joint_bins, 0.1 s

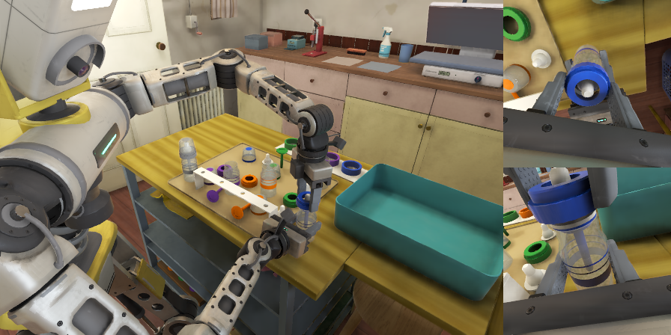R joints 34 16 -68 88 -26 -21 -115, 511 103 53, 71 68 -19, 69 -73 0, 50. L joints 100 23 -108 81 -79 78 70, 505 98 131, 0 0 -100, 25 -97 0, 55. Torso joints 402. Base. Camera 337 -503 603, 4 85 -53, 100 -6 -2

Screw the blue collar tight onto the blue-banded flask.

128 128 128 128 128 128 128 94 127 128 128 128 128 127 128 105 128 128 128 128
